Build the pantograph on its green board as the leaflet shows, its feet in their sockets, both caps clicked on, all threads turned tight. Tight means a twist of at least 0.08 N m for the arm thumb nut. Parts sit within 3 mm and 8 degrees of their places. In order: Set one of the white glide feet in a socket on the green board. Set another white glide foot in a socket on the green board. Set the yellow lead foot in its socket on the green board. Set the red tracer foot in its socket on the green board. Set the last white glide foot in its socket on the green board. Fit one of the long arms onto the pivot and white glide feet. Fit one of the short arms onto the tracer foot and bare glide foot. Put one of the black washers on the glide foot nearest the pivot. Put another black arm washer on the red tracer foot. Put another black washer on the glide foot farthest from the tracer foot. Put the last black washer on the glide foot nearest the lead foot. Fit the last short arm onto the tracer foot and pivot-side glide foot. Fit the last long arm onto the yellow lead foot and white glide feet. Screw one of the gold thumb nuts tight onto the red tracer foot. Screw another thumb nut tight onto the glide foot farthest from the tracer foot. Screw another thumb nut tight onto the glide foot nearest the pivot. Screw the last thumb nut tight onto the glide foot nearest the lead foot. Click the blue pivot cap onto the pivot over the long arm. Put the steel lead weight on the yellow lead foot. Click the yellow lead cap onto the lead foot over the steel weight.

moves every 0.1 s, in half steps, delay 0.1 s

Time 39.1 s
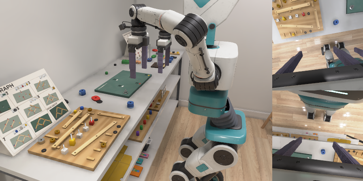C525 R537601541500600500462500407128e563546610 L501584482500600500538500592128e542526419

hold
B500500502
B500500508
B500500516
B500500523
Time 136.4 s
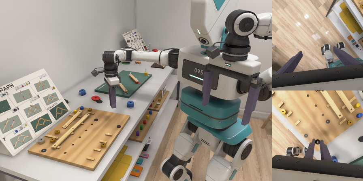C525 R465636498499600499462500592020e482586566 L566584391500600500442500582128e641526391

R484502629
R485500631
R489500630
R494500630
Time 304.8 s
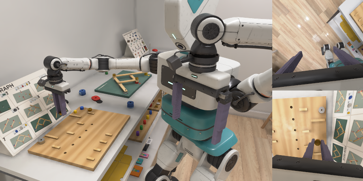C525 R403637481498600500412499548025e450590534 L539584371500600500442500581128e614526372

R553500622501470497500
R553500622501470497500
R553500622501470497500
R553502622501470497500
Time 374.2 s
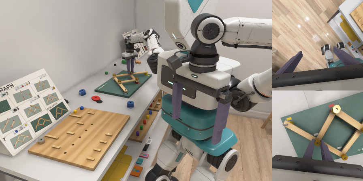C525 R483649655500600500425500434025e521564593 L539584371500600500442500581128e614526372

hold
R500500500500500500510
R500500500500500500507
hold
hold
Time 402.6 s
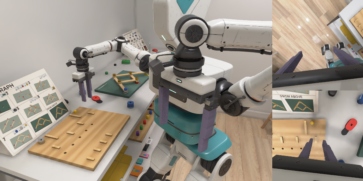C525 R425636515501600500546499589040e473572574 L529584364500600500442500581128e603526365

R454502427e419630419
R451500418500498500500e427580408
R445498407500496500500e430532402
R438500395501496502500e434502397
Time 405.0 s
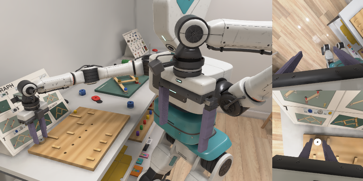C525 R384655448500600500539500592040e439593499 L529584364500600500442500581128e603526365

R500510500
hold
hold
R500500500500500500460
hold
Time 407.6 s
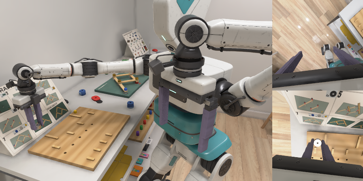C525 R384636448500600500539500592029e439584497 L529584364500600500442500581128e603526365

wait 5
B496500500
B485500500
R503498501 B471500499
B457500499
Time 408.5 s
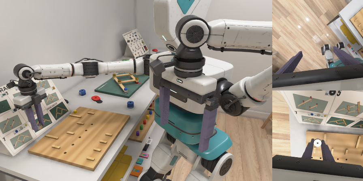C525 R386637449501600501539499592029e441584499 L530585365500600500442500581128e605526366

B448500499
R501498502498500501500 B444500499
B444500499
B449500499
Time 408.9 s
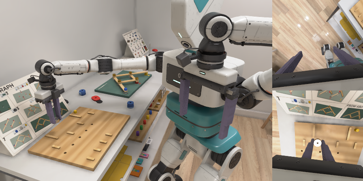C525 R404636463500600500540500592029e458584512 L548584378500600500442500582128e622526378

B459500499
B473500499
B488500500
hold
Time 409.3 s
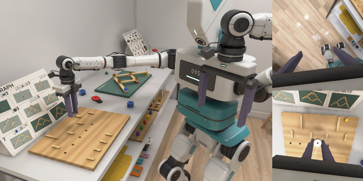C525 R419636474500600499540501592029e473584524 L563584389499600500442500582128e637526389

R499502498502500499500
hold
hold
hold
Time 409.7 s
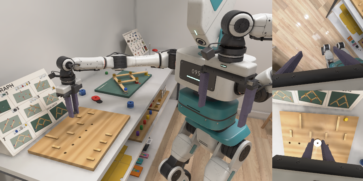C525 R419636474500600500540500592029e474584523 L563584388500600500442500582128e637526389

hold
R512500525
R526500557
R536500588
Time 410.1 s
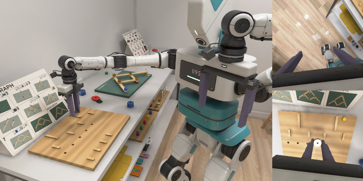C525 R421636478499600500540500592029e473585527 L563584388500600500442500582128e637526389

R547498607
R552498615
R553500617
R552500615
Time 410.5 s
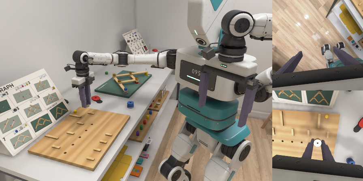C525 R431636501499600500540501592029e475589554 L563584389500600500442500582128e638526389

R552500615
R552500615
R552498615
R554498614
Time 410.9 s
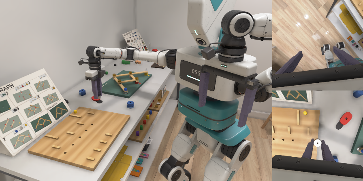C525 R442636526499600500540500592029e486589579 L563584389500600500442500582128e638526389

R555500616
R554500614
R556500613
R556500611e607464558
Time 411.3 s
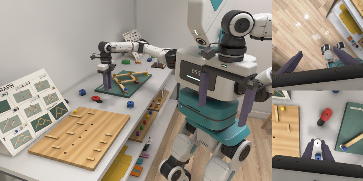C525 R454636551499600500540500592029e506582599 L563584389500600500442500582128e638526389

R558500610e607474547
R558500610e609478537
R558502610e604478525
R560502609e602486518
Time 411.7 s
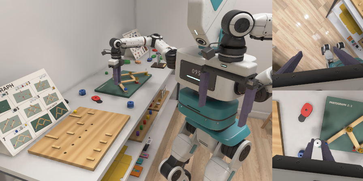C525 R467637575499600500540501592029e530575610 L563584389500600500442500582128e638526389

R560502609
R562502608
R564502608e584500498
R563500607
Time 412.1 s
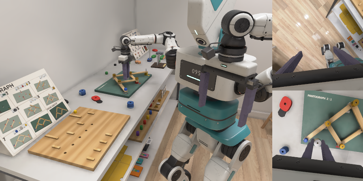C525 R480637599500600500540500592029e552572612 L563584389500600500442500582128e638526389

R565502606
R565504606
R565504606e550508490
R565502606e539510492
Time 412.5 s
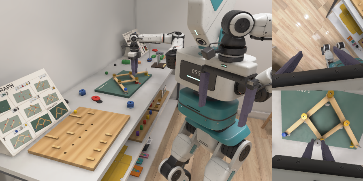C525 R495638622500600499540501592029e567572611 L563584389500600500442500582128e638526389

R566502607502498499500e528530496
R568502606e521564500
R566504603e507558500 Le500500500
R564506599e498522501
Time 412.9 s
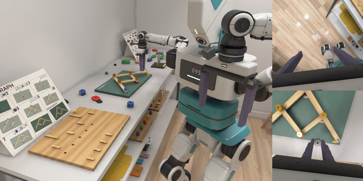C525 R509639646499600499539501592029e574581610 L563584389500600500442500582128e638525389

R557502592e489502504
R542498570
R526500545
R511498524
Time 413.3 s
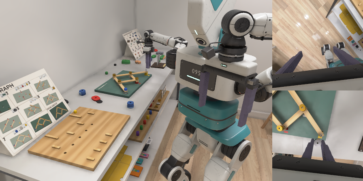C525 R521640663500600499539501592029e573583610 L563584389500600500442500582128e638526389

hold
hold
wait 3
R497500499
hold
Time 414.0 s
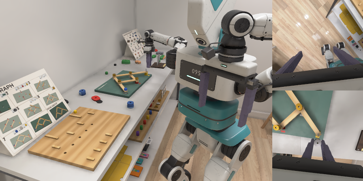C525 R521640665500600500539500592029e572583610 L563584389500600500442500582128e638526389

hold
R499498498
hold
hold
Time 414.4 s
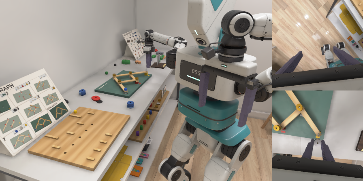C525 R521640665500600500539500592029e572583610 L563584389500600500442500582128e638526389

R498500501
R493502504
R491502505
R490502503
R489504504
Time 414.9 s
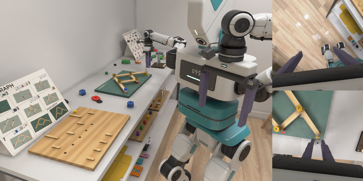C525 R520640665500600500539500592029e571583611 L563584389500600500442500582128e638526389

R489504504
R491502505
R491502505
R489502504
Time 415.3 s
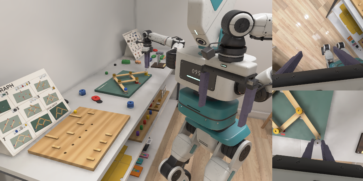C525 R518641666500600500539500592029e568583611 L563584389500600500442500582128e638526389

R490504503
R493504504
R495506503
R497510499
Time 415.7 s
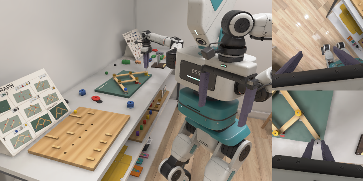C525 R516642667500600500539500592029e566583612 L563584389500600500442500582128e638526389

R500512500
R500510500
R500510500
R500510500
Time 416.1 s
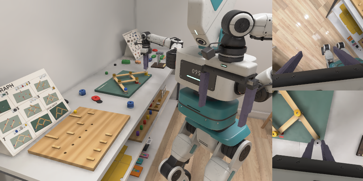C525 R515644667500600500539500592029e566584612 L563584389500600500442500582128e638526389

R500510500
R500510500
R500510500
R500510500
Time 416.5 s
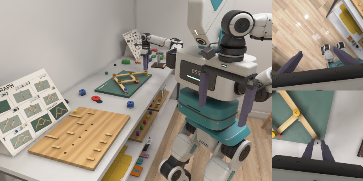C525 R515646667500600500539500592029e566585612 L563584389500600500442500582128e638526389

R500512500
R500512500
R500508500
hold
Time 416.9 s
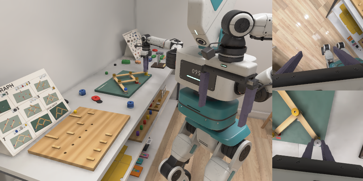C525 R515649667500600500539500592029e566586612 L563584389500600500442500582128e638526389

hold
R500500500500500500511
hold
hold
hold
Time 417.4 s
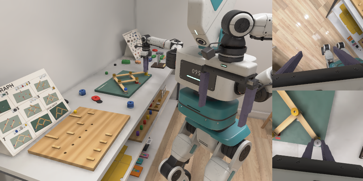C525 R515649667500600500539500592034e566586612 L563584389500600500442500582128e638526389

hold
R500482500
R499458498500500500488
R486442480e502482499
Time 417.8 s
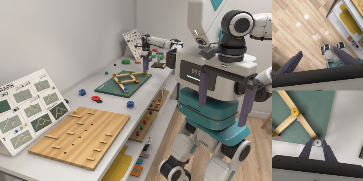C525 R515648667500600500539500592040e566586612 L563584389500600500442500582128e638526389

R468440456
R451458431
R437484409
R429498400e492508502
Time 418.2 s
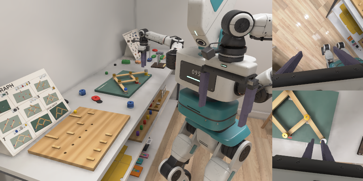C525 R509636658500600501539499592028e567581612 L563584389500600500442500582128e637527389

R426502399e480508505
R424502399e471504505
R425502398e462504506
R425500398e448502506
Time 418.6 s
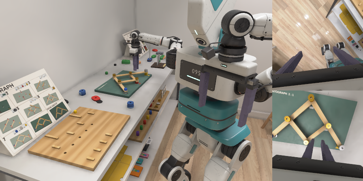C525 R493636636500600501539499592028e563582612 L563584389500600500442500582128e638526389

R426498399e445480504
R428500398
R428502398
R426500399
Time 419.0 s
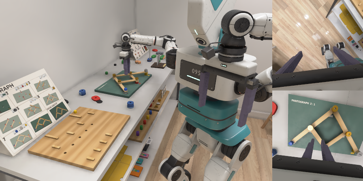C525 R477636614501600501539499592028e551579613 L563584389500600500442500582128e638526389

R426500399e416504490
R426500399e410512484
R426500399
R426500399
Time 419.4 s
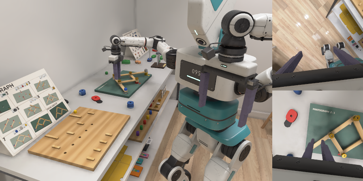C525 R461636592500600501539499592028e532580611 L563584389500600500442500582128e638526389

R428500398
R428500398
R426500399
R426500399
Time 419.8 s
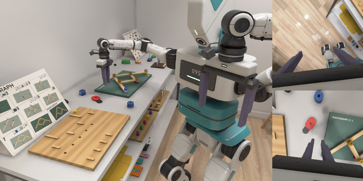C525 R445636569501600500539499592028e510582602 L563584389500600500442500582128e638526389

R426500399
R426500399e421506418 Le500500500
R426500399
R426502399
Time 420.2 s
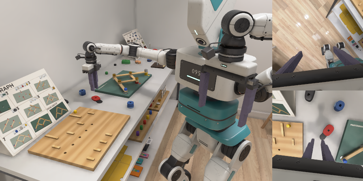C525 R429637547501600500539499592028e490585585 L563584389500600500442500582128e638526389

R427512401
R431526408
R438540416
R454542439
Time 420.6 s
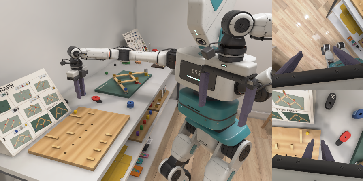C525 R413639525501600500539499592028e477585561 L563584389500600500442500582128e638526389

R471538466
R485524486
R494510497
hold
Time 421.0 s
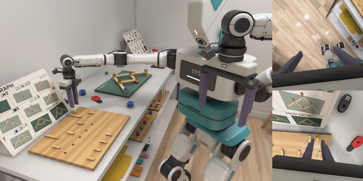C525 R406647516501600500539499592028e474587547 L563584389500600500442500582128e638526389

hold
R498516501
R498532501
R500538500
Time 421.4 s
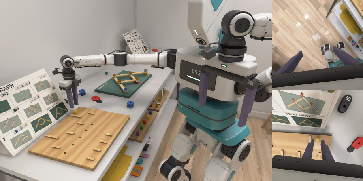C525 R406648516500600500539500592028e474587547 L563584389500600500442500582128e638526389

R500538500
R500530500
R500520500
R499508498
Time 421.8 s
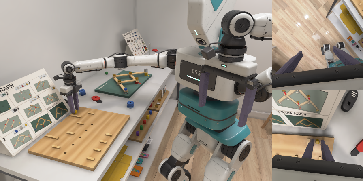C525 R406656516500600500539500592028e474591547 L563584389500600500442500582128e638526389

hold
R500500500
R500500500500500500472
hold
hold
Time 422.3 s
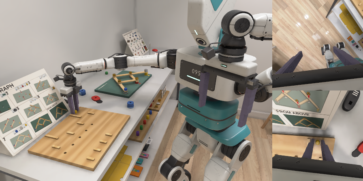C525 R406657516500600500539500592028e474591547 L563584389500600500442500582128e638526389

hold
hold
hold
R500488500
R500470500
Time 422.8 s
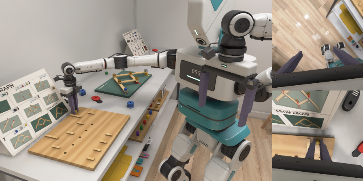C525 R406657516500600500539500592016e474591547 L563584389500600500442500582128e638526389

R500456500
R501454502
R501464502
hold
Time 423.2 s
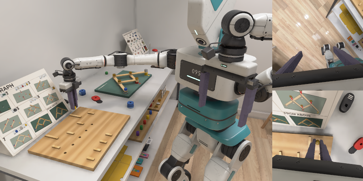C525 R406649516500600500539500592016e474588547 L563584389500600500442500582128e638526389

hold
hold
hold
R504472507
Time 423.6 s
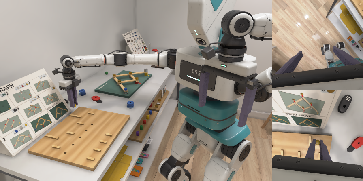C525 R406647516500600500539500592016e474587547 L563584389500600500442500582128e638526389

R513446518
R536446551
R560466581
R573486599
